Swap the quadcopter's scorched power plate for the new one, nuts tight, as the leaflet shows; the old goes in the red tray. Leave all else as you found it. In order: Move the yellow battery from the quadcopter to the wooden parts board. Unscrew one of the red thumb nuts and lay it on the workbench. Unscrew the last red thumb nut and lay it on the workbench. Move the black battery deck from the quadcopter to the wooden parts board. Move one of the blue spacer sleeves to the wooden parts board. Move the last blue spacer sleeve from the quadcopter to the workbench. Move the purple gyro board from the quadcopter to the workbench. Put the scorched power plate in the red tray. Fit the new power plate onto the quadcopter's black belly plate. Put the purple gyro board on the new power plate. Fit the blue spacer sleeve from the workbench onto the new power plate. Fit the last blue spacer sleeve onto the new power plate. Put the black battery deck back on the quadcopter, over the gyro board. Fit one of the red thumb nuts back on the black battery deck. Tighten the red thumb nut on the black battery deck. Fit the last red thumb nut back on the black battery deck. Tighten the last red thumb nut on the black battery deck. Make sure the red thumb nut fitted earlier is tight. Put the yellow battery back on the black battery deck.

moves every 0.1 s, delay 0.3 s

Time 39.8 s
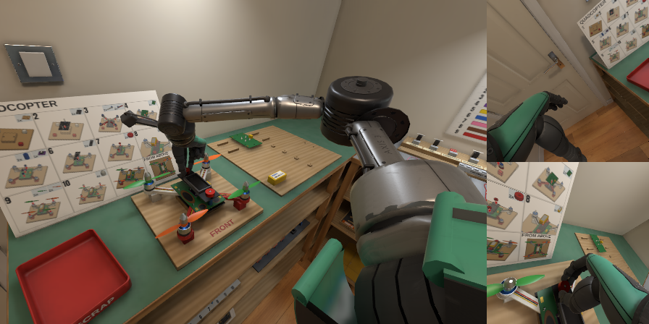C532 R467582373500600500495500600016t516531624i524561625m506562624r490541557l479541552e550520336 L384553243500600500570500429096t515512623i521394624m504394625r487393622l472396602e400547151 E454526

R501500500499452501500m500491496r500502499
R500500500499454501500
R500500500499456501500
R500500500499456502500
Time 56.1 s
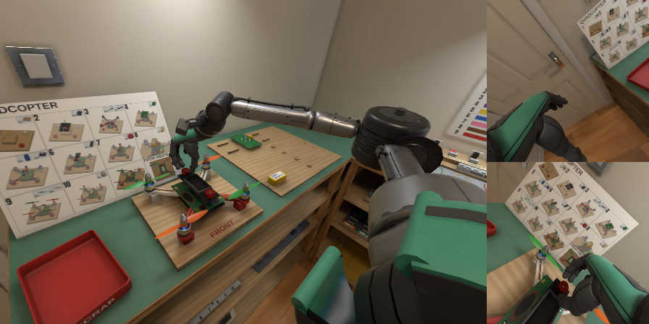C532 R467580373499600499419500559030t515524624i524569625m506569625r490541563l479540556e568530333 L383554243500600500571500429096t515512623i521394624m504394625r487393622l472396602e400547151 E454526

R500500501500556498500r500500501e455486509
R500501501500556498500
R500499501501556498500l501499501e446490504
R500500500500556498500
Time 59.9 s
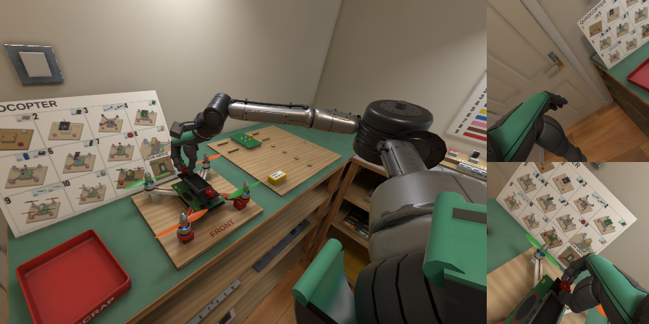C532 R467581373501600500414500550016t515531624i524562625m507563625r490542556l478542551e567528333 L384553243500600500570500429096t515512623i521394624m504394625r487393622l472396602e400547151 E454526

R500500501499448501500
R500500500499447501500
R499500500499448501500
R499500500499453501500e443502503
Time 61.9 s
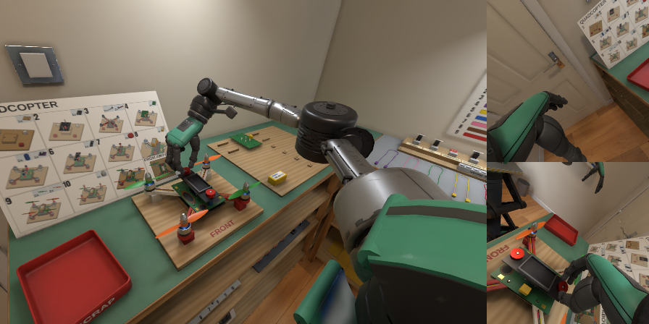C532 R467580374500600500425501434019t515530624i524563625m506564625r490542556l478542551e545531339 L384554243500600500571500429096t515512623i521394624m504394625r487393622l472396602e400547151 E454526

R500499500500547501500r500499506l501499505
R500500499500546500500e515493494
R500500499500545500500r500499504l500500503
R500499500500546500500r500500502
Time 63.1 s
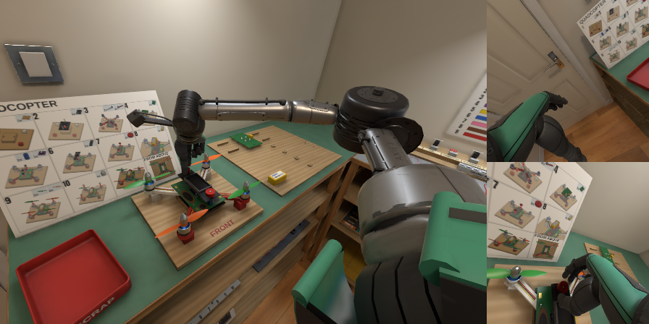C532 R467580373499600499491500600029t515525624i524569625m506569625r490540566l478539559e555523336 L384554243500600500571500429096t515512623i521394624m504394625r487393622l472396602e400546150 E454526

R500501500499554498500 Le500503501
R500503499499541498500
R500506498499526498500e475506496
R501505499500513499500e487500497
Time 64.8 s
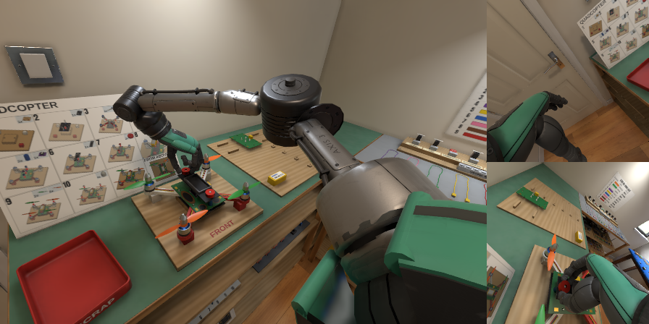C532 R467581374500600500592500540020t515528625i524563625m506564626r490540566l478539559e522522335 L383554243500600500571500429096t515512623i521394624m504394625r487393622l472396602e400547151 E454526

R501499500500486500500t501519494i498489496m499489496r500500497l501500498
R501499500500476500500l500500498
R501499500500466501500r500500497l500500498e529492504
R501499500500457501500i498490497r500500497l500500498
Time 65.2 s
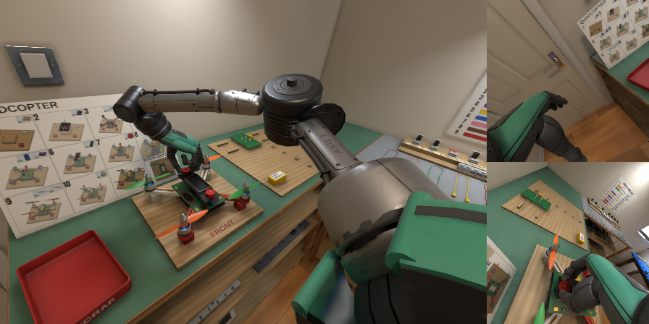C532 R467582374500600500589500546016t516531624i524562625m506563625r490540562l479539556e523522335 L383554243500600500571500429096t515512623i521394624m504394625r487393622l472396602e400547151 E454526

R501499499500450501500
R501499499500447501500t501520493m500491496r500501498l500501498e550502501
R501499500500447501500
R501499500500447501500e548510496
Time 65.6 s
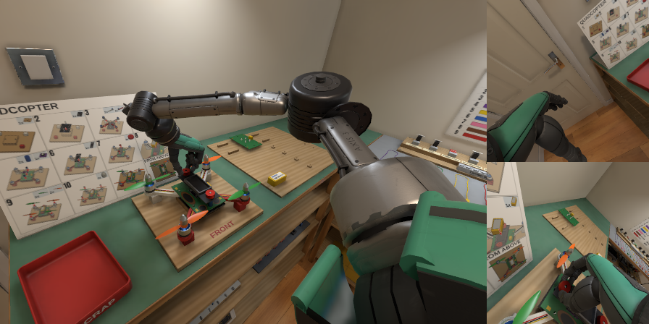C532 R466582374500600500553500585016t516531624i523561625m506562625r490540559l479539554e534520337 L383554243500600500571500429096t515512623i521394624m504394625r487393622l472396602e400547151 E454526

R501499500500446501500t500520493r499501499l500501499
R501499500500447501500
R501499500500449502500e530512492
R501499500500451502500r500501499l500501499
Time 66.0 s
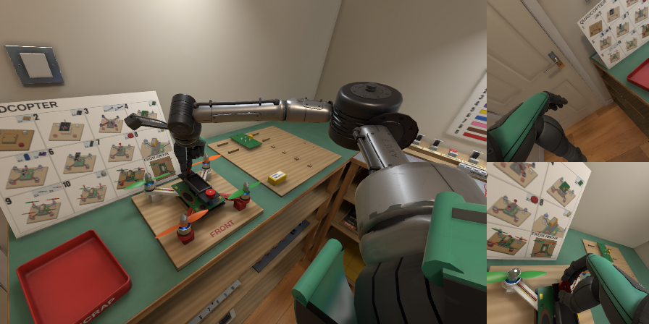C532 R467582374500600499478501598016t516531624i523561625m506562625r490541558l479540552e554522336 L383554243500600500571500429096t515512623i521394624m504394625r487393622l472396602e400547151 E454526

R501499500500454502500
R501499501499455501500
R500499501499456501500
R500499501499455501500
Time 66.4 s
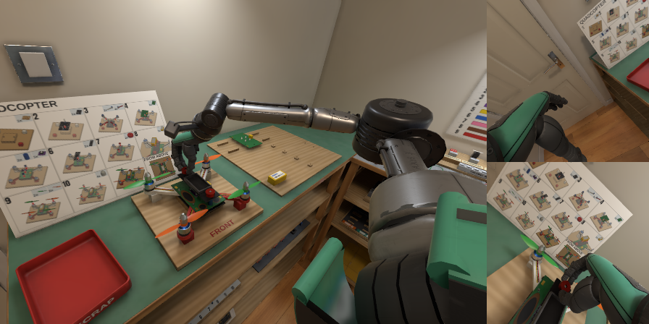C532 R467581373500600500418500557016t516531624i523561625m506562625r490542556l478542551e567527333 L384553243500600500570500429096t515512623i521394624m504394625r487393622l472396602e400547151 E454526

R500499501499451501500
R500499501499448501500
R499500501499446501500
R499500500499447501500
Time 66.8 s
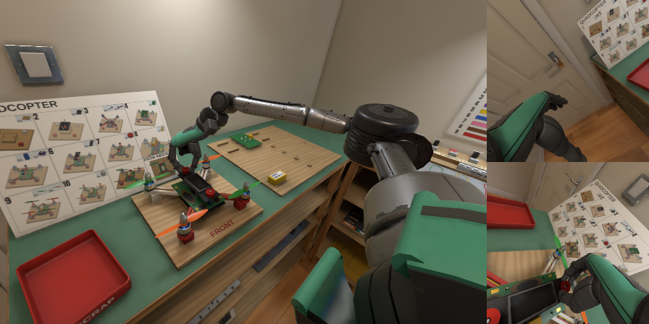C532 R467581374501600500400501495016t516531624i523561625m506562625r490542556l478542551e564530335 L384553243500600500571500429096t515512623i521394624m504394625r487393622l472396602e400547151 E454526

R499500500499453501500t499519493r500501500
R499500500499461500500e447502499
R499500499499472500500
R499499499499481500500
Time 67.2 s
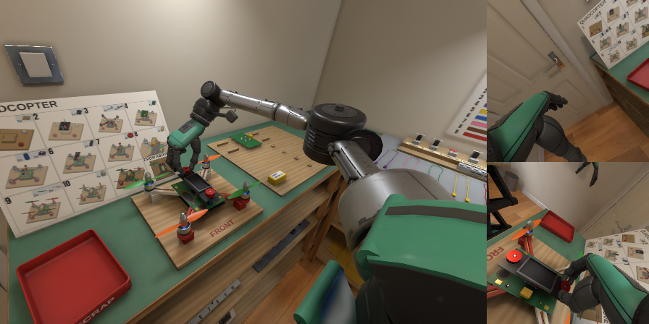C532 R467581374499600501431500427016t516531624i523561625m506562625r490542556l478542551e546532339 L384553243500600500571500429096t515512623i521394624m504394625r487393622l472396602e400547151 E454526

R499500499499490499500
hold
hold
R500496500500508500500t499513496i499493498m500493498
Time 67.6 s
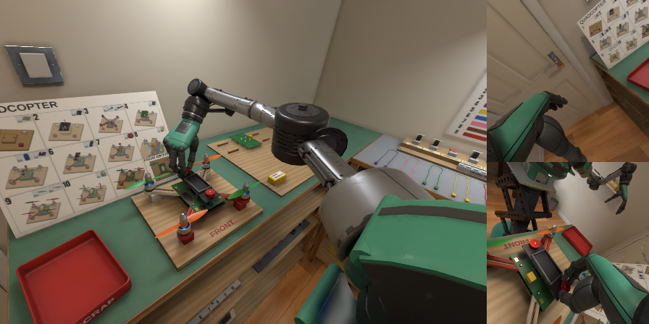C532 R467581374499600500463499407016t516531624i523561625m506562625r490543556l478542551e529533338 L383554243500600500571500429096t515512623i521394624m504394625r487393622l472396602e400547151 E454526

R500493501500518500500t500504499i500498499m500498499
R500493501500533500500t500499500i500501500m500500499e542494504
R500494501500546500500t501499500i500501500m500501499e556493501
R501498500500553500500t500497500i499502500m500502500e561496497
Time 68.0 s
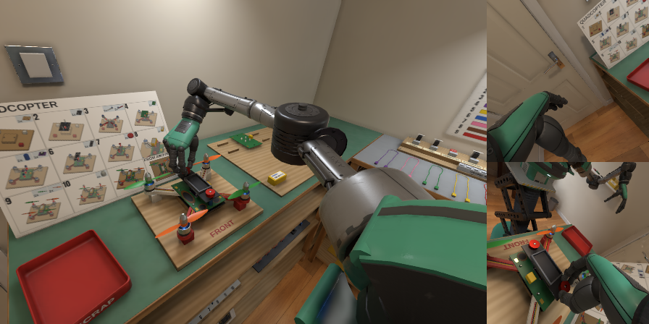C532 R467581374500600500457500410016t515531624i524561625m506563625r490543556l478542551e529533338 L384554243500600500571500429096t515512623i521394624m504394625r487393622l472396602e400547151 E454526

R501499499499554500500t500496500i500503500m500503501
R500500499499553500500t500495500i500506500m500505500r500499502l500499501
R500499499500552500500m500504500r500498503l500498504e539494489
R500499499500550501500m500503500r500497505l501497504
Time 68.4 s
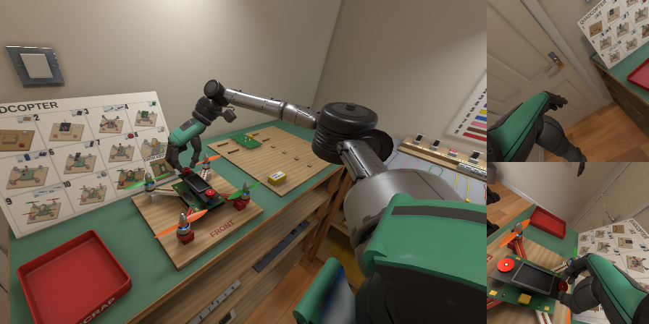C532 R467580374501600501411501455020t516529624i523564625m506564625r490543556l478542551e550531338 L383554243500600500571500429096t515512623i521394624m504394625r487393622l472396602e400547151 E454526

R500499499500547501500t500499501r500499506l501499505
R500501499500545500500
R499500500500546499500r500500504l500500503
R499500501500548499500r500500502e488490502
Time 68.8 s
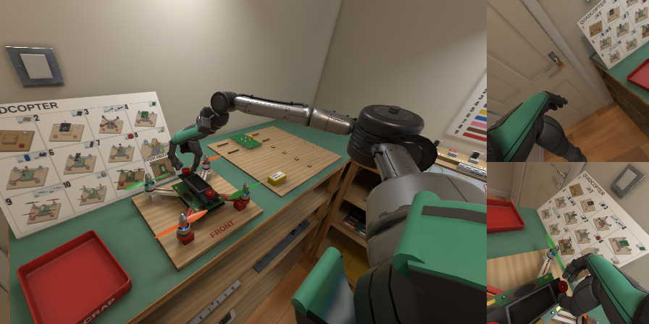C532 R467580374500600500404500527028t516525624i524569625m506569625r490540560l478539554e566530334 L383554243500600500571500429096t515512623i521394624m504394625r487393622l472396602e400547151 E454526

R499500501500550499500r500500502l500500502
R500500500501553499500r500500501
R500500500501554498500l501500501e458483507
R500501500500550498500
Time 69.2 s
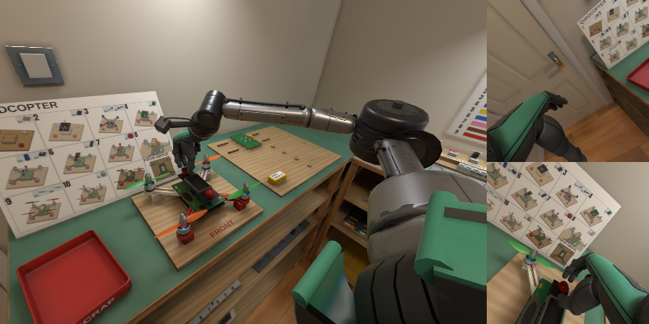C532 R467580374499600499442501581029t515525625i524569625m506569625r490540565l478539558e566527334 L383554243500600500571500429096t515512623i521394624m504394625r487393622l472396602e400547151 E454526

R500503501500538498500
R500507500500524498500
R501505500500511499500
hold
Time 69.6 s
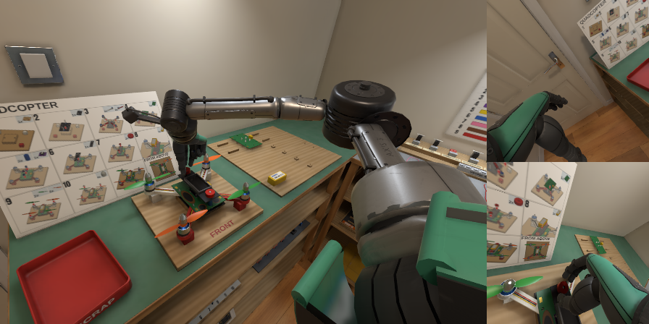C532 R467580374498600499510501599029t515525625i524569625m506569625r490540566l479539559e551522337 L383554243500600500571500429096t515512623i521394624m504394625r487393622l472396602e400547151 E454526

hold
hold
Rt500505500i500496500m500497501
Rt500506500i500495500m500496501
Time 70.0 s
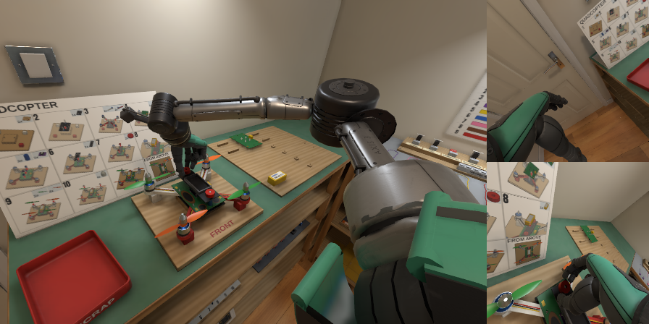C532 R467582374499600500525501597029t515525625i524569625m506569625r490540566l479539559e545522337 L383554243500600500571500429096t515512623i521394624m504394625r487393622l472396602e400547151 E454526

Rt499506500i500495500m500495500
Rt499501500i500495500m500494500
Rt500504499i500499500m500498499
Rt501511497i499496499m500496498r500500498l500500499
Rt502520493i499493497m500493496r500500497l500500497
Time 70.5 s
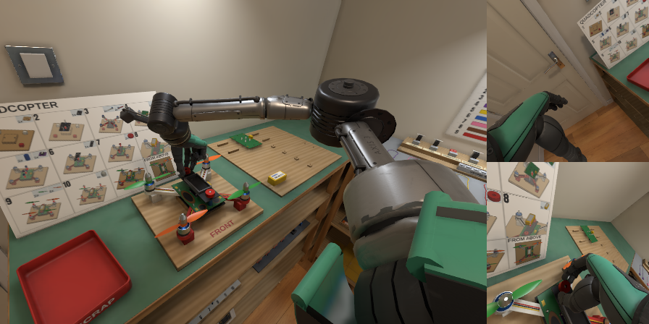C532 R467582374499600500525501597021t515528625i524564626m506565626r490540566l479539559e545522337 L383554243500600500571500429096t515512623i521394624m504394625r487393622l472396602e400547151 E454526

Rt502522492i499491496m499492496
R500499500500498500500t502522492i499490496m499491496r500500497l501500497
R500499501500493500500t502521493i498490497r500500497
R500499501500485500500t502520493m500492497l501501498
R500498501500475501500r500500497l500500498e522503498
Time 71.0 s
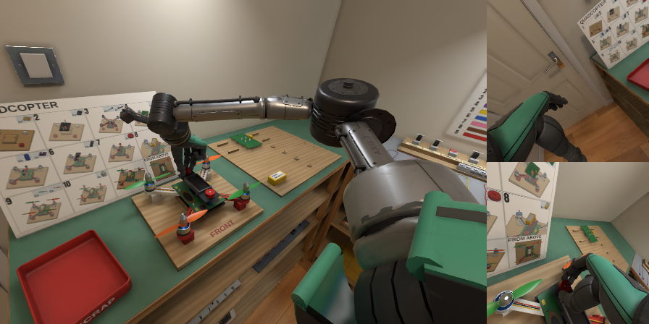C532 R467582374500600499524501597017t515531624i524563625m506562624r490540563l479539557e545522337 L383554243500600500571500429096t515512623i521394624m504394625r487393622l472396602e400547151 E454526

R500499501500466501500t502521493m500492497l500500498
R500499500500457501500r500501497l500500498
R500499500500451501500l500501498e537510492
R500499500500449502500i499489497
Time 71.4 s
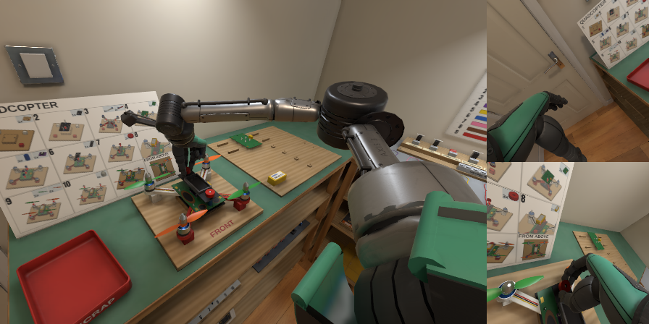C532 R467582374500600499503501600016t515531624i523563625m506562624r490540560l479540554e551522337 L383554243500600500571500429096t515512623i521394624m504394625r487393622l472396602e400547151 E454526

R500499500500451502500r499501499l500501499
R500499500500453502500
R500499500500454501500
R500499500501455501500i498489496r500501499l500501499
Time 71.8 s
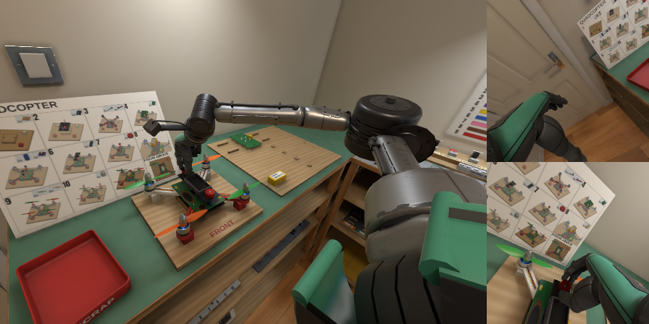C532 R467582374501600499440501580016t515531624i523563625m506562624r490541557l479541552e564527334 L383554243500600500570500429096t515512623i521394624m504394625r487393622l472396602e400547151 E454526

R499499500501455501500
R500499500500453501500
R500499500499450501500
R500499500499449501500
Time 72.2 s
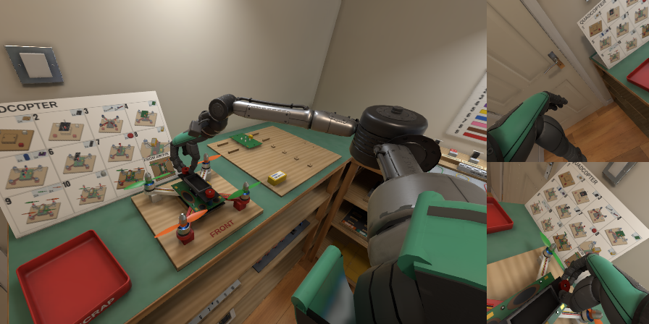C532 R467582374501600500403501526016t515531624i524563625m506562624r490542557l478541551e566530334 L383554243500600500571500429096t515512623i521394624m504394625r487393622l472396602e400547151 E454526

R499500499500448501500
R499500499500451501500
R500500499500457500500e447501500
R500500499500466499500
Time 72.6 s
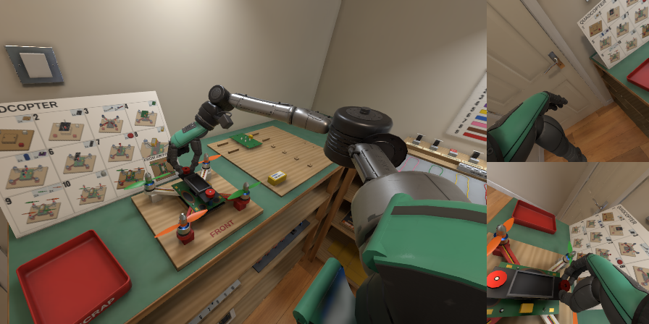C532 R467581374500600500410500457016t515531624i524563625m506561625r490542556l478542551e554533338 L383554243500600500571500429096t515512623i521394624m504394625r487393622l472396602e400547151 E454526

R500500499500476499500
R500500499500486499500
R501499499501494499500
R501498499501498498500
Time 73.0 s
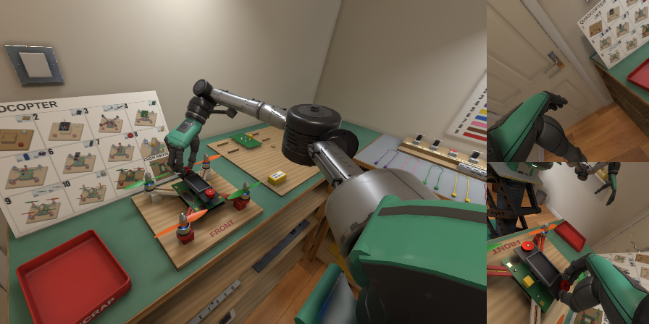C532 R467581374498600499452499413016t515531624i524563625m506561625r490542556l478542551e533534338 L384554243500600500571500429096t515512623i521394624m504394625r487393622l472396602e400547151 E454526

R501497500t500517495i498490497m500494498
R500497500t500514496i499491498m500496499r500501499
R500497500500500500500
Rm500495498
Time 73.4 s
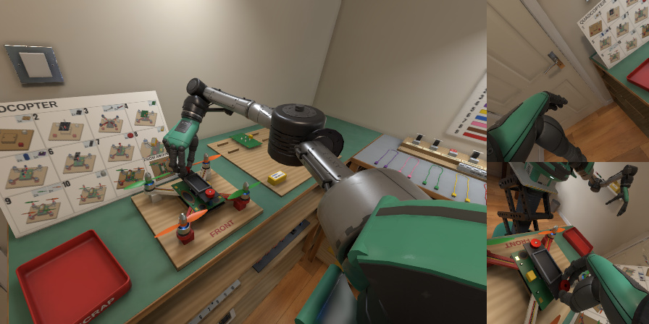C532 R467581374499600500463499407016t515531624i524563625m506561625r490542556l478542551e527534338 L384554243500600500571500429096t515512623i521394624m504394625r487393622l472396602e400547151 E454526

hold
hold
R501491500
R503484500500503500500
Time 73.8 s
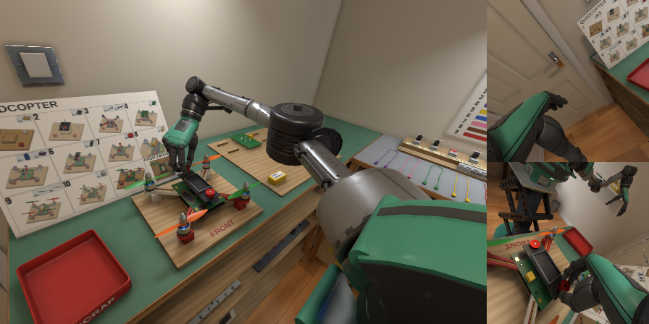C532 R467580374499600500463499407016t514531624i524563626m506562625r490543555l478542550e527534338 L384554243500600500571500429096t515512623i521394624m504394625r487393622l472396602e400547151 E454526

R512483502500512500500
R523487503500521500500e549493504
R531492504500528500500t503515495i498491496m500494497e562495501
R534496504500531500500e564498496
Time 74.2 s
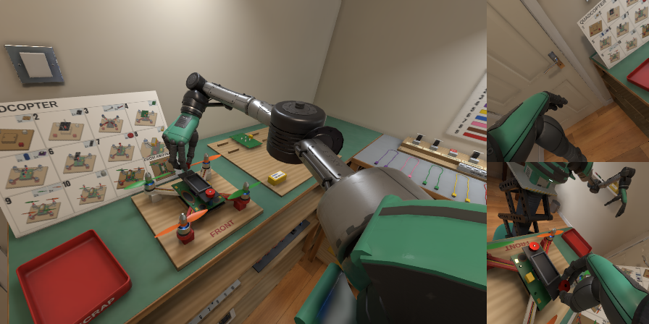C532 R467577374499600500462499408016t514531624i524563626m506562625r490543555l478542550e528532338 L384554243500600500571500429096t515512623i521394624m504394625r487393622l472396602e400547151 E454526

R535499505500532500500t503517494i498490496m500493497
R535499504500533500500t503520493i498489496m500493497
R535500504499533500500i498488496m500492497
R535500505499533500500
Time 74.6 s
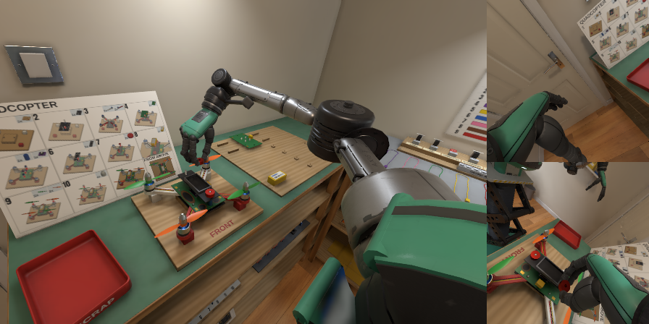C532 R478574376500600500431500428016t515531624i524563625m506562625r490543555l478542550e551531338 L383554243500600500570500429096t515512623i521394624m504394625r487393622l472396602e400547151 E454526

R535500505500532500500
R534501504500532500500
R534503504500533500500
R535504505500533499500
